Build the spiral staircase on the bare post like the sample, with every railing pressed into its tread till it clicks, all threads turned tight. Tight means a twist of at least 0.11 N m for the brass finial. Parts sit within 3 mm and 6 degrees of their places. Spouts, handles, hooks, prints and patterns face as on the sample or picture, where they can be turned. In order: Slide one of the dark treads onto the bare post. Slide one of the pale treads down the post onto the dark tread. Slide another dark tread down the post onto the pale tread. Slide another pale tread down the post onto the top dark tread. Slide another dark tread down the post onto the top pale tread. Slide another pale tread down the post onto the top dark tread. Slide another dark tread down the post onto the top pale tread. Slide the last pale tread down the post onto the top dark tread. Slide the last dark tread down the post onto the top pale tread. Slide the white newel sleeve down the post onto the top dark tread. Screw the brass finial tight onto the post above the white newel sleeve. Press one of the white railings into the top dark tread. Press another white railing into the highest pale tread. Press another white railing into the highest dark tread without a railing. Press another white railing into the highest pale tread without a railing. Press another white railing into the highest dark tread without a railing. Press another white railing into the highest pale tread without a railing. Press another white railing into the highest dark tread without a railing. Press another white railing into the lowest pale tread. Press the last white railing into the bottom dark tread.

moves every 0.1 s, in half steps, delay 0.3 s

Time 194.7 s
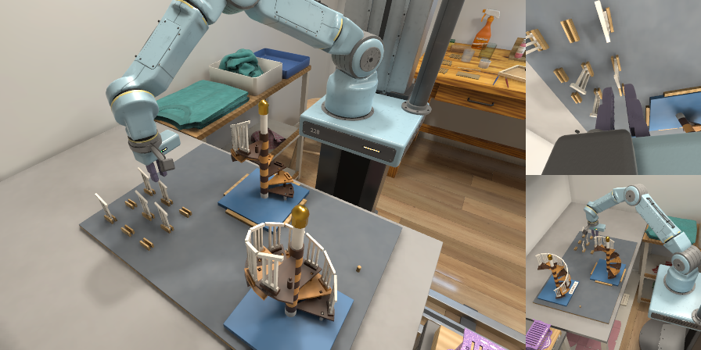C540 R433617391499600501558500582014e485522436

R500508500498500501500e494504508
R500518500
R501528502
R503532501497500499500
R503528503
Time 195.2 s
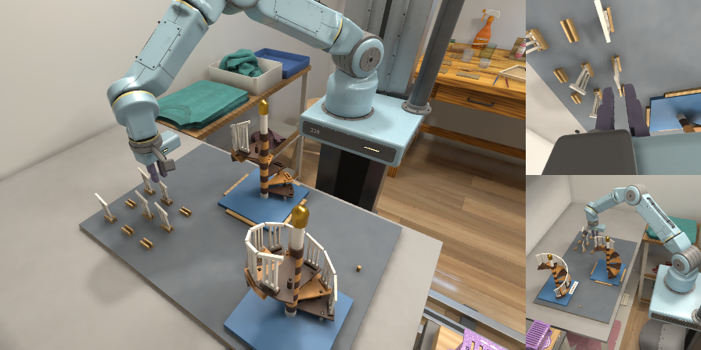C540 R433619392499600500558500582014e484523437

R503518503
R503508501
hold
hold
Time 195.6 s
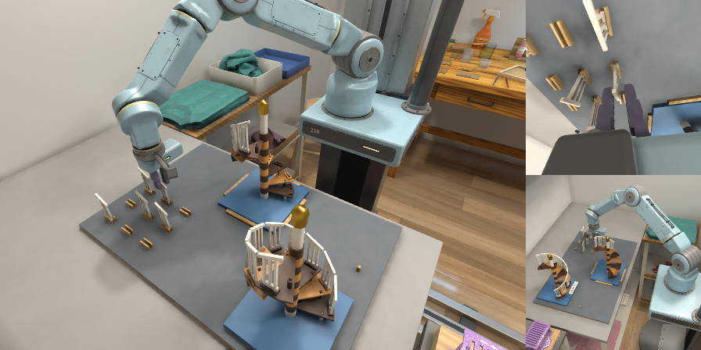C540 R434625392500600499558501582014e483526437

R500500500500500500486
hold
hold
hold
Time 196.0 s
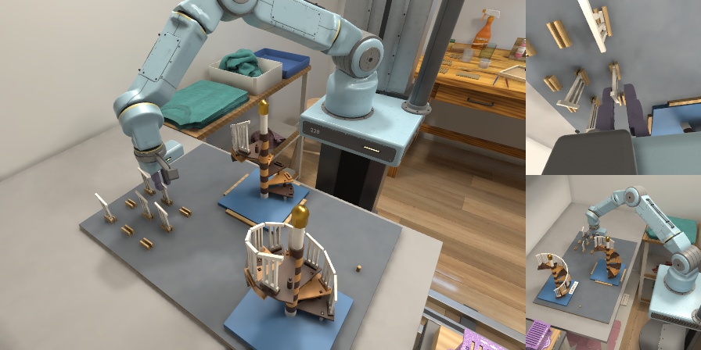C540 R434625392499600499558501582012e483526437

hold
hold
hold
hold
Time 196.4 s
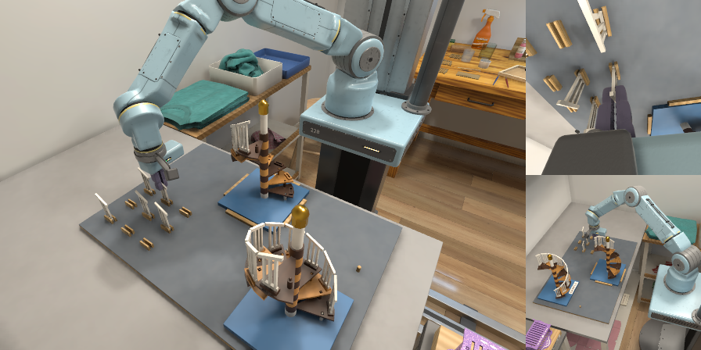C540 R434625392500600499558501582003e483526437

R500488500
R503476501
R504464507500496500500
R509458514500488500500
R523444526500480500500
R540434537500472500500
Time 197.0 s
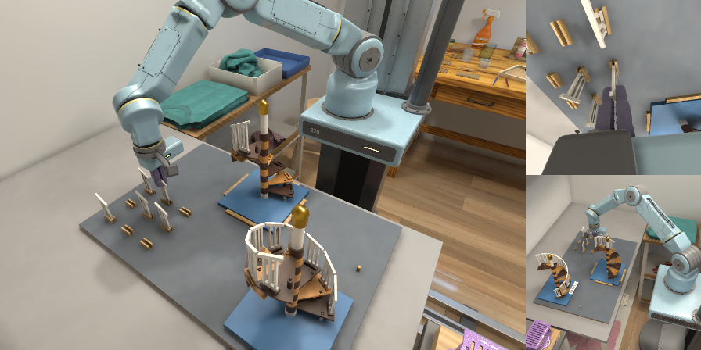C540 R434621393499600499557501582003e484523438

R555430545500466500500e535424556
R566434547500464500500
R576436546499462498500
R584442544501462497500
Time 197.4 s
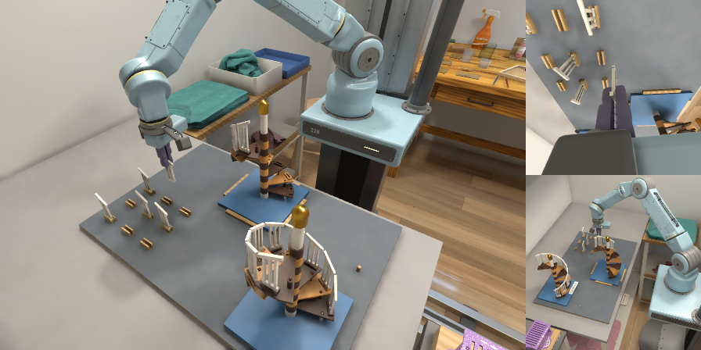C540 R442607400499600499539502592003e490509447

R588450542502462499500
R593458539500462500500
R597466531499460498500e562446541
R599472524499458498500e560454535
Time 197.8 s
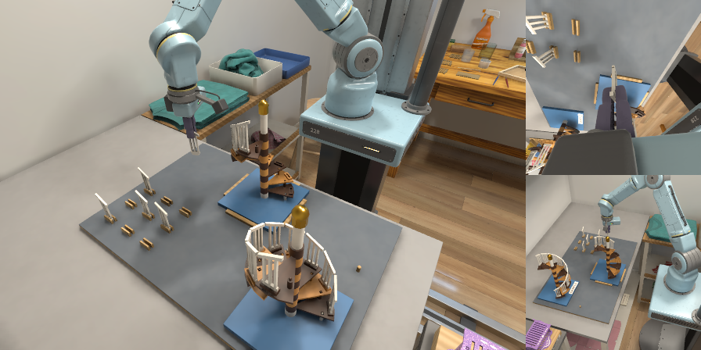C540 R460595409499600499512501599003e503492458

R597484514499458498500e555462520
R590496499500460500500e542474507
R570512483500464500500
R546522474499470498500
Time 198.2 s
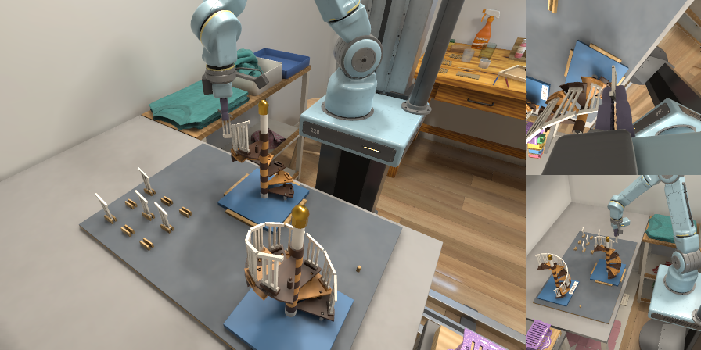C540 R481588415500600498481502598003e516482464

R523524473499480498500
R508520479500490500500
R501512489
hold
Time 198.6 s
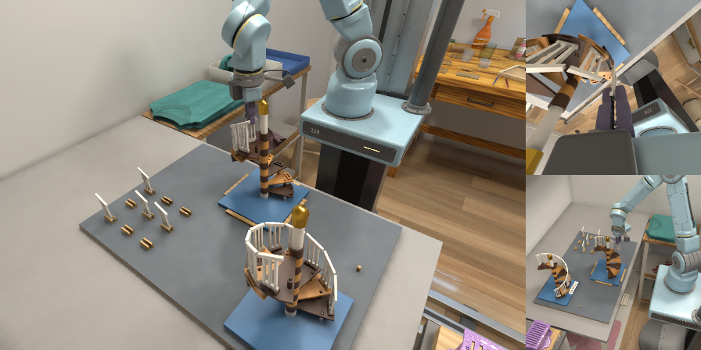C540 R492592410501600498460502591003e517482462

R500500500500500500500
hold
R500502500
R498504501
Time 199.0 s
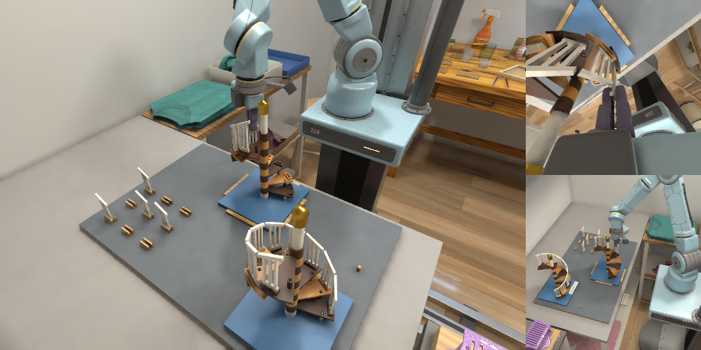C540 R492594409500600498458502591003e516483460

R496508501503498501500
R496508501
R498508501
R500506500
R500506500
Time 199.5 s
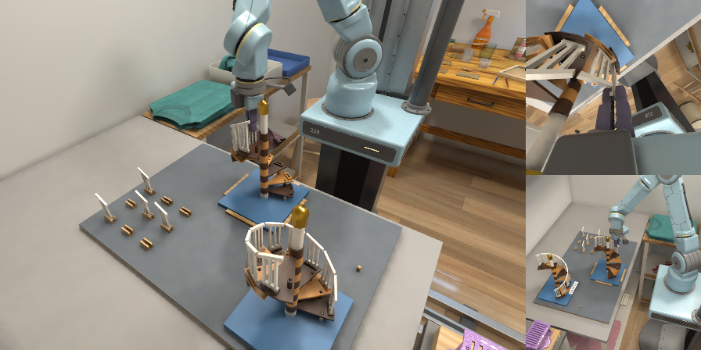C540 R492595409500600499457501590003e515483459

hold
hold
hold
R500506500
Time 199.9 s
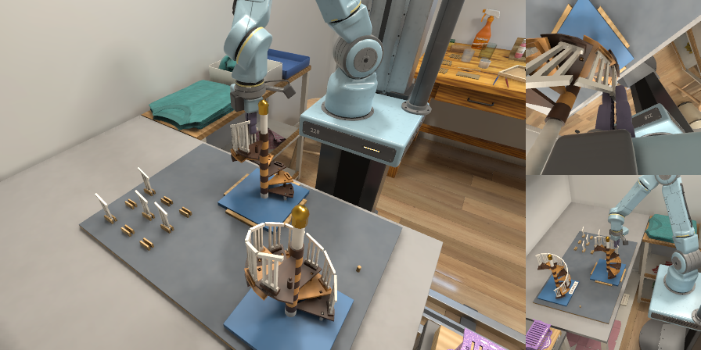C540 R492596409500600499457501590003e514484459

R500510500
R500514500
R500518500
R500518500
hold
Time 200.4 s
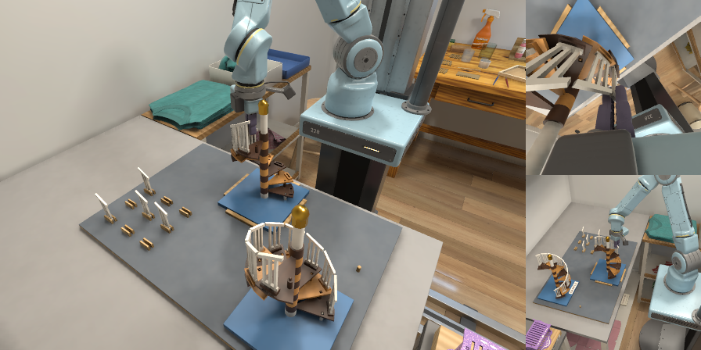C540 R492597409500600499457501590003e514484458

R500512500
R500506500
R500500500
R500496500
R500494500
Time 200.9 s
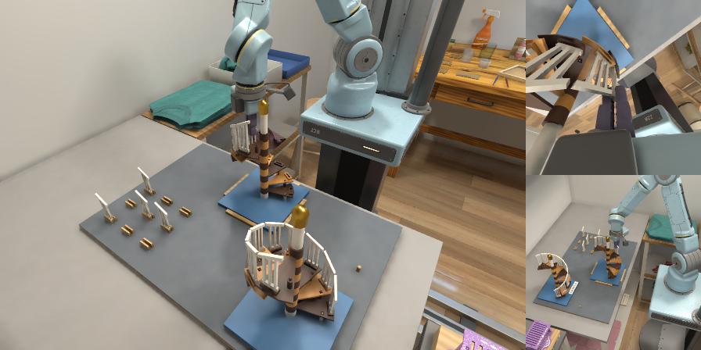C540 R492597409500600499457501591004e514484458

hold
hold
hold
R500496500500500500510
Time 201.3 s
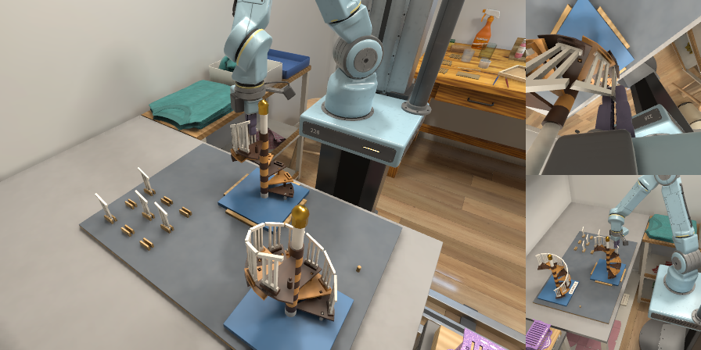C540 R492597409500600499457501590003e514484458

R500496500500500500508
hold
hold
R500502500
hold
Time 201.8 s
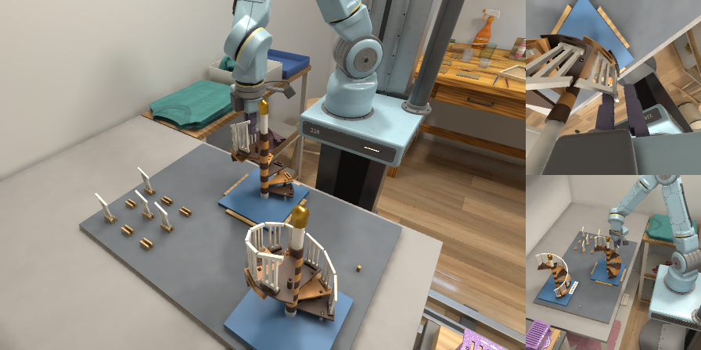C540 R492596409500600499457501590014e514484458

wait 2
R503492497
R504480494
R503462495
R497450497500502500500
R485442492500506500500
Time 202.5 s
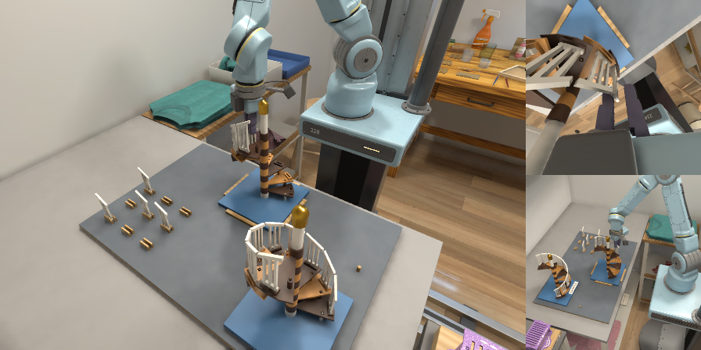C540 R492595409500600499457501590014e516483459

R471446489500512500500e509494514
R448458482500522500500e489506504
R429476475500532500500
R418496464500538500500
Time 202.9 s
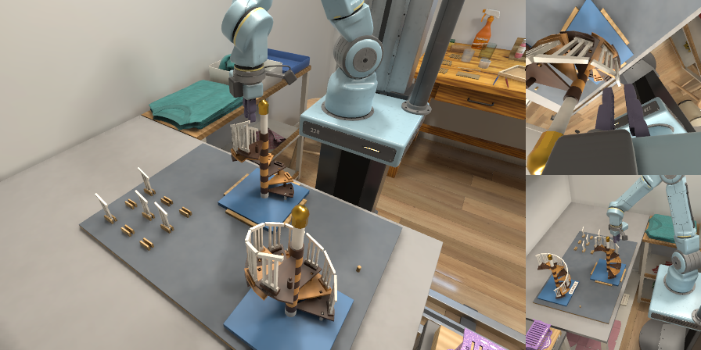C540 R490584407499600499460500592014e521480462

R417514458500542500500
R419530453500544500500
R424542449500544500500
R429552446499542503500
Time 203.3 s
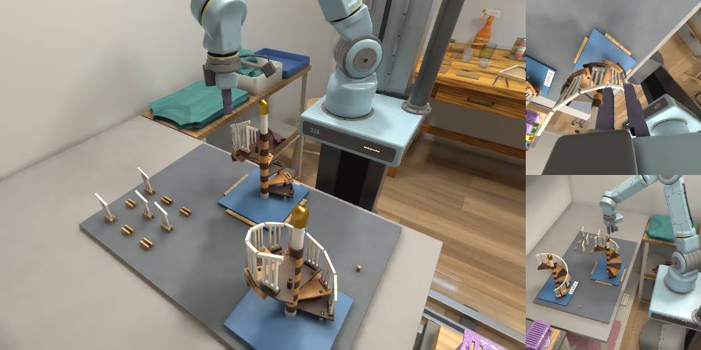C540 R474580401499600500484500599014e512486457

R436558446499540503500e446566446
R441562444501540502500
R442568441500538500500
R446572438498536501500
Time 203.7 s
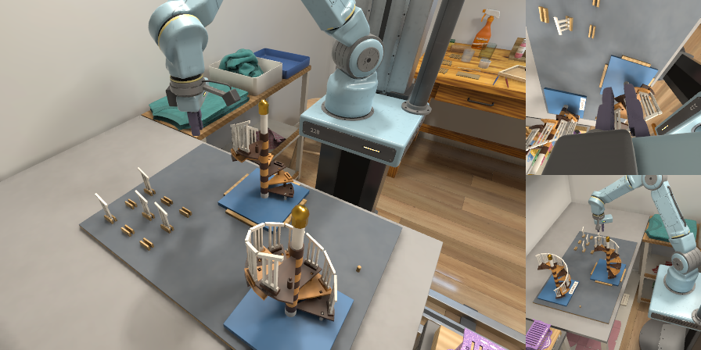C540 R458590390499600500517501599014e500499445

R449574441499534503500
R456568449501530502500
R463560458501524502500
R474544473498516501500
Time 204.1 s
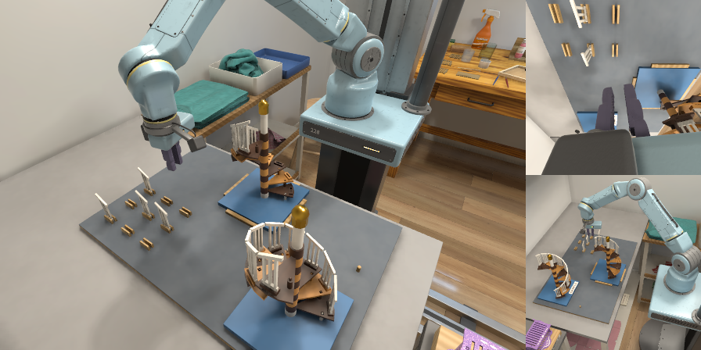C540 R446605377499600500544500590014e491517431

R486530484498508501500
R494514494
hold
hold
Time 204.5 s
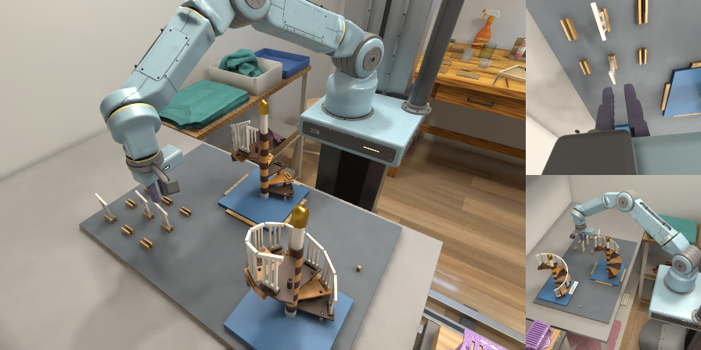C540 R439616370499600500557500582014e488529423

hold
R500510500
R500520500
R501530502499500498500
R503532501e487520506
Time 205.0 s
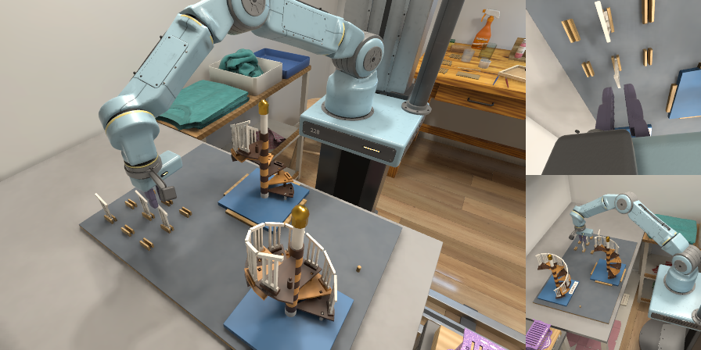C540 R439617369499600500558501582014e488530423

R503526503e490514508
R503518503e497506503
R501508504
hold
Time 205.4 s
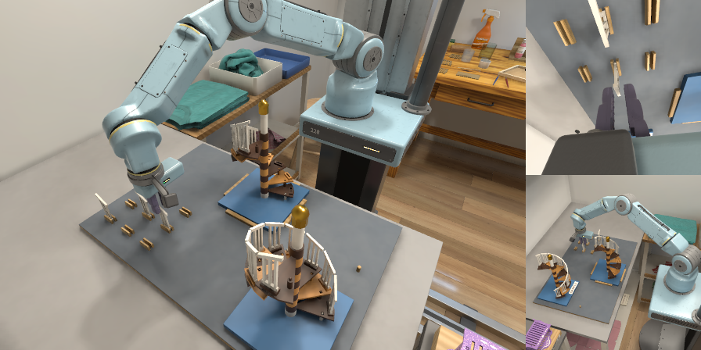C540 R439624369500600500558500582014e486533423

hold
R500500500500500500486
hold
hold
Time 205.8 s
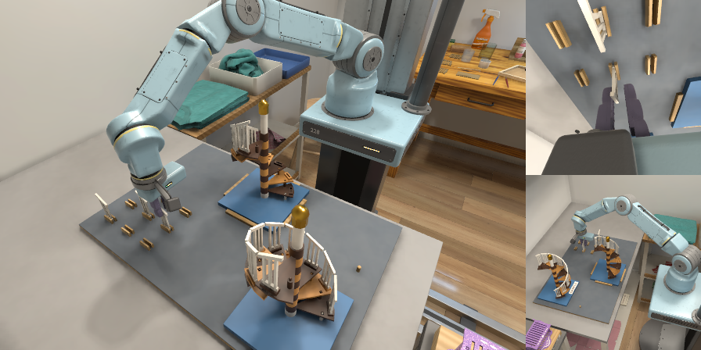C540 R439625370500600500558501582014e486534424

hold
hold
hold
hold
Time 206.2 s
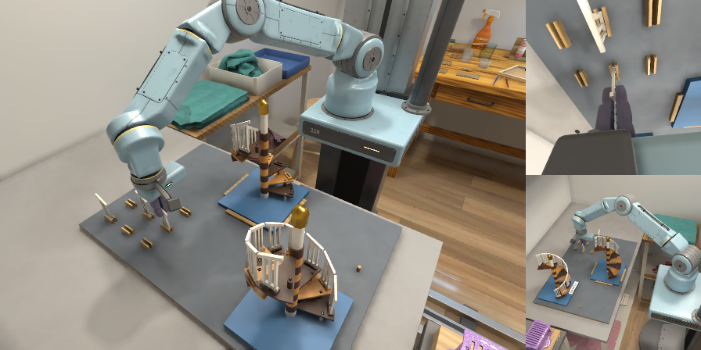C540 R439625370500600500558501582004e486534424

hold
R500486500
R501472502
R501462516500498500500
R503456535500496500500
R510444562500492500500
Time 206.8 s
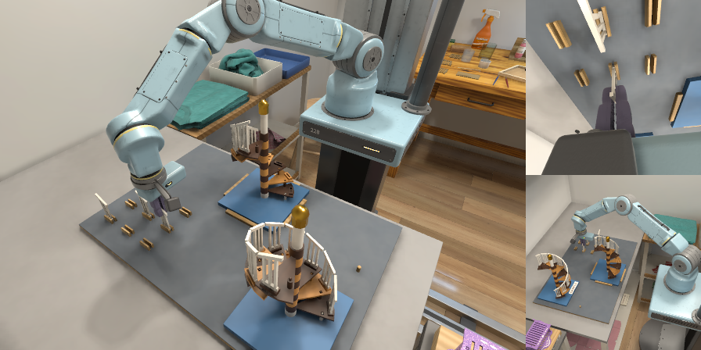C540 R439623370499600500558501582003e487532424

R522438585500488500500
R533436599499486498500
R542436600499484498500e531410587
R555438596500482500500e540414584
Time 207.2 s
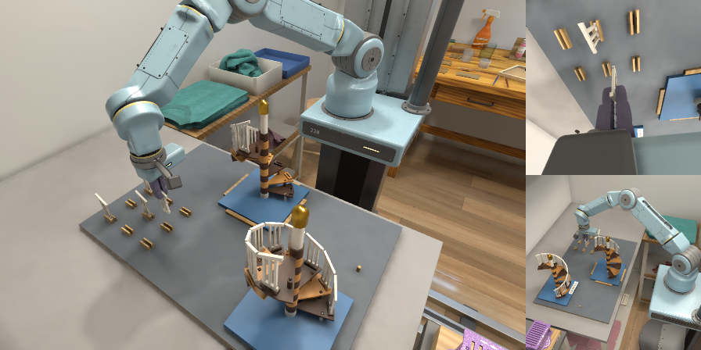C540 R441613380499600499554501584003e489518434

R566442592502482499500
R580448583502482499500
R590452573501482497500
R603456563499482498500
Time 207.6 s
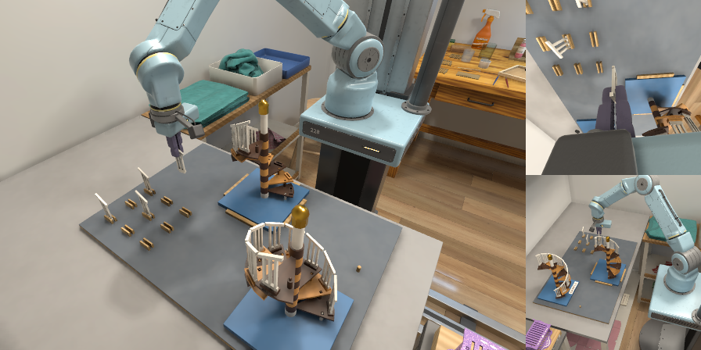C540 R451599401499600499543502590003e498498452

R609464548499480498500e581438541
R618478530502480499500e578450527
R618490513502480499500
R606508494499482498500
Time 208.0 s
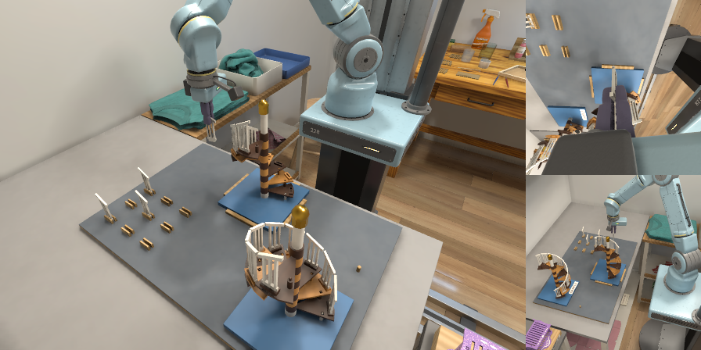C540 R471589416499600499531501595003e515483463

R587524477499484498500
R556540467500486500500
R530546463500488500500
R508542472499492498500
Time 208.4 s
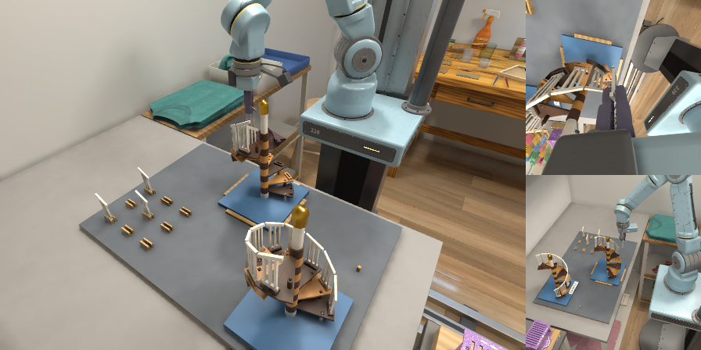C540 R495588417500600499517501599003e527477462

R495532485
R494518494500498500500
hold
hold
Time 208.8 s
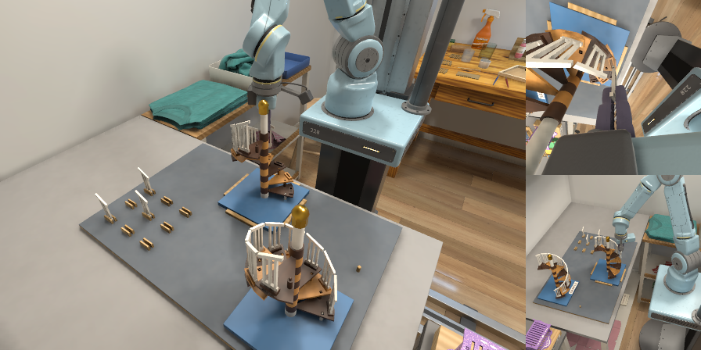C540 R501597411500600499509501600003e520481455

hold
R500504500
R501508502
R501508502
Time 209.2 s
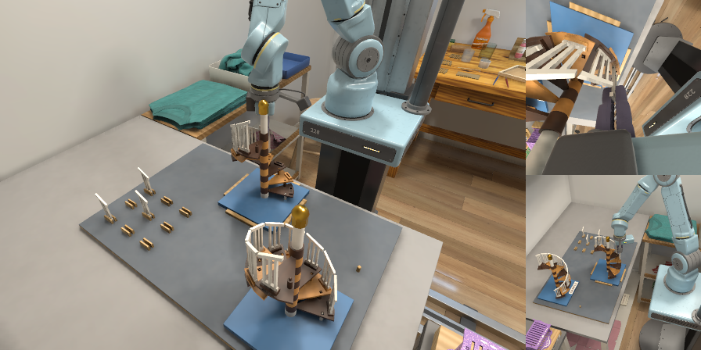C540 R500599410500600499509501600003e520481454

R501506502
R500506500
R500506500
hold
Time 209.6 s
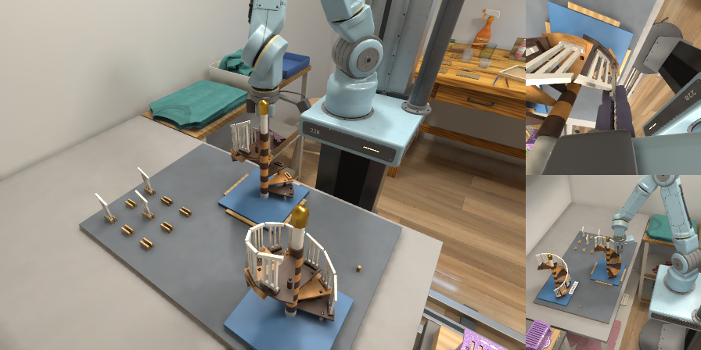C540 R500600411500600499509501600003e519482454

hold
hold
R500506500
R500512500
R500514500
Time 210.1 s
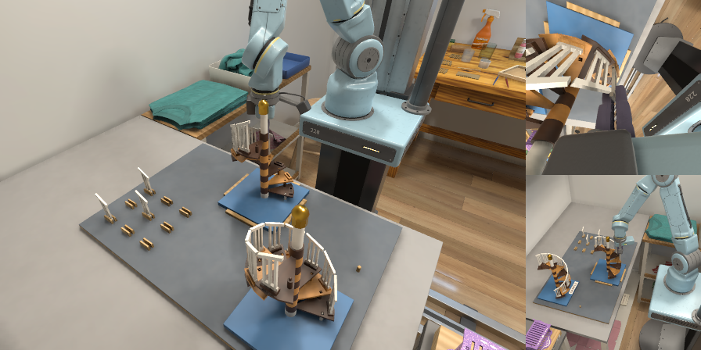C540 R500601411500600499509501600003e519482453

R500516500
R500516500500500500500
hold
R500510500
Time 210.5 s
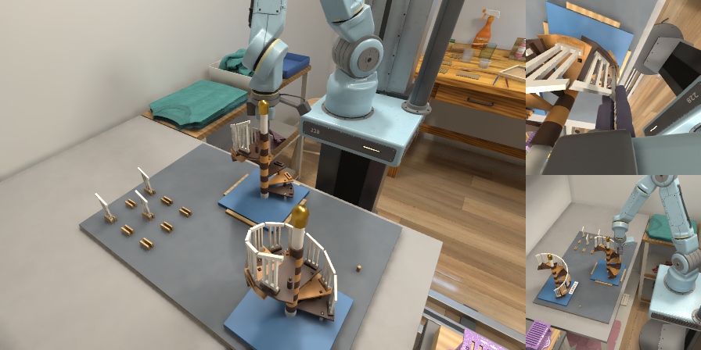C540 R500602411500600499509501600004e518483452

R500506500
R500500500
R500494500
hold
hold
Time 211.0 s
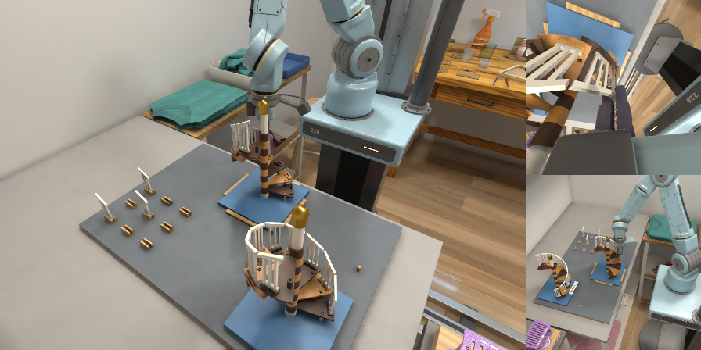C540 R500602411500600499509501600003e519483452

hold
R500496500500500500510
R500496500500500500508
hold
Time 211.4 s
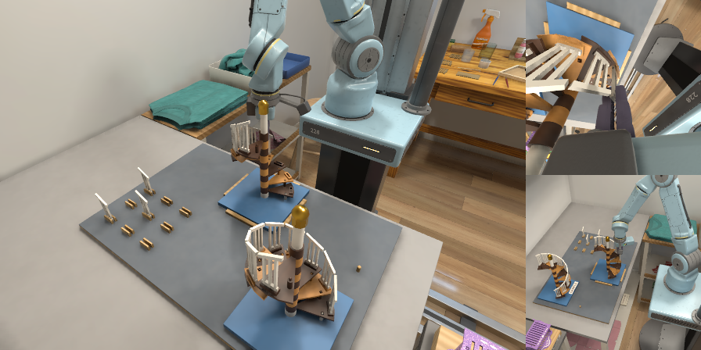C540 R500602411500600499509501600003e519482452

hold
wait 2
R501490497
R500478494
R498458494e518484523
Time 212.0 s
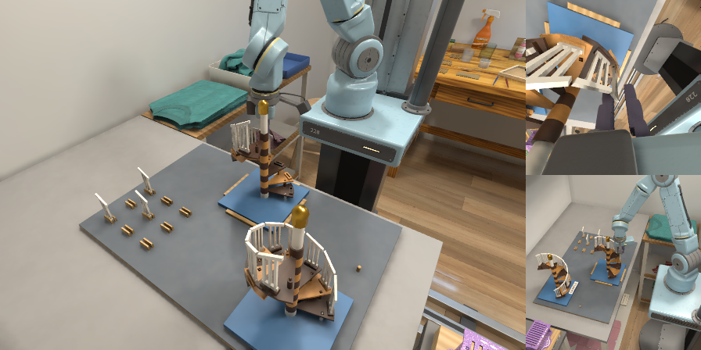C540 R500601411500600499509501600014e519482453

R494440496500502500500e530478532
R484426497500506500500e538476532
R469424496500510500500e534482527
R448440494500516500500
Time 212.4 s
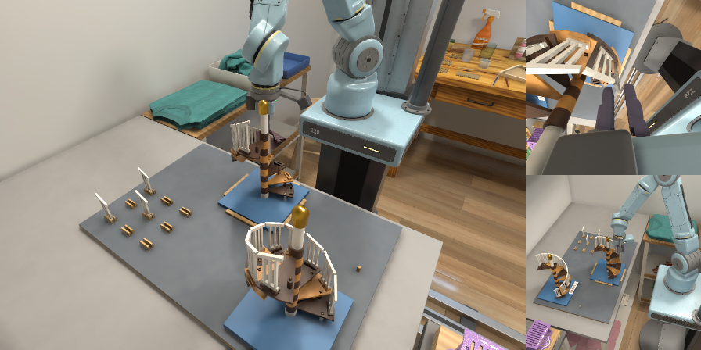C540 R500595410500600499509501600014e523479457

R429464494500522500500
R407490487500526500500
R394512478500528500500
R390532467500526500500
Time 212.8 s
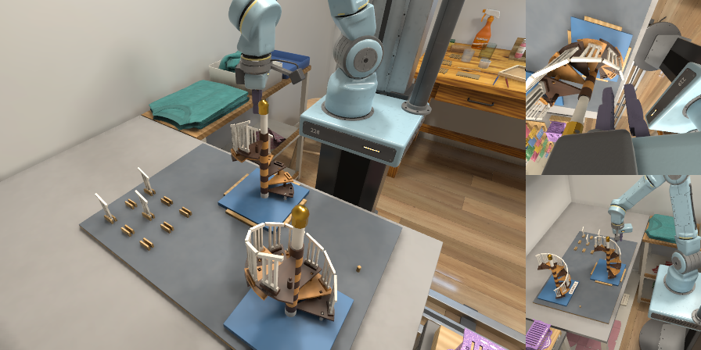C540 R491580409499600499518501598014e526477461

R394544459500524500500
R398554452500522500500e414572457
R401560449501518502500e419580453
R405564443499516503500e426586449
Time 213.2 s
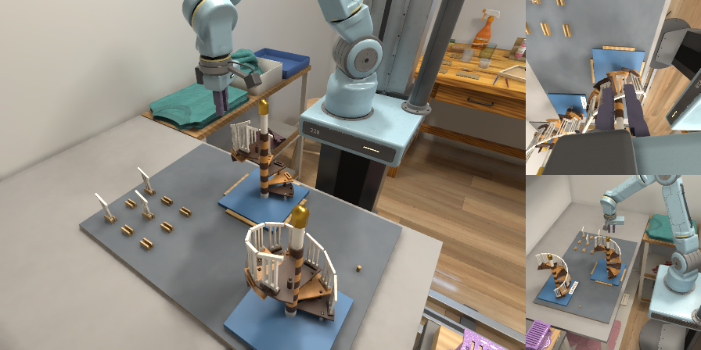C540 R469584403500600500538501593014e509488454

R408566440499514503500
R409570442501512502500
R411572443500510500500
R418570451498510501500
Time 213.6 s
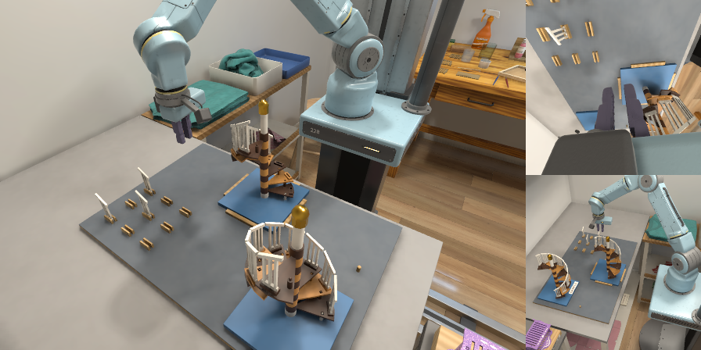C540 R448596392499600500550501587014e493507443

R431564464499508503500
R454548477
R475534489
R491516497
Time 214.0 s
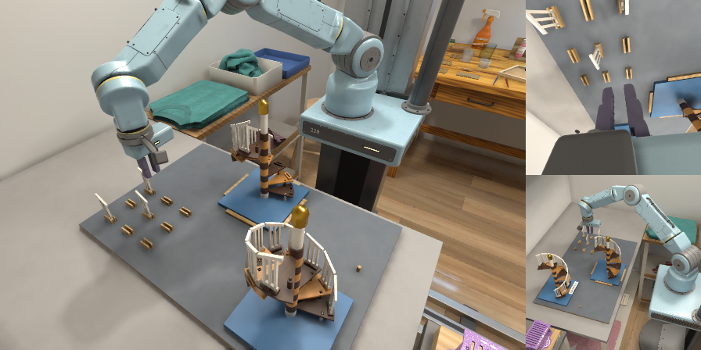C540 R429611381500600500557500582014e484530431

R496506499500502500500
hold
hold
R502508499
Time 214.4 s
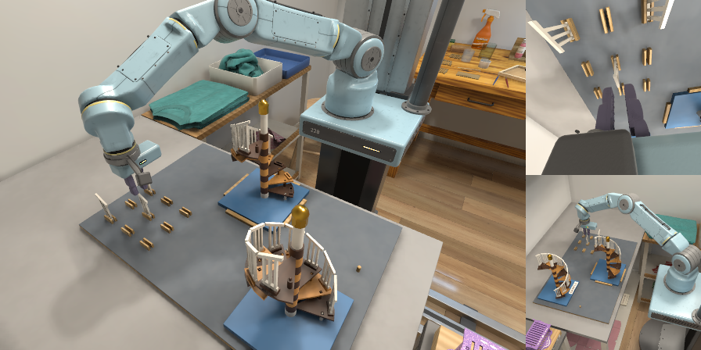C540 R424617379499600500558501582014e482536429

R502518499
R501530502
R501532502498498501500
R503526503
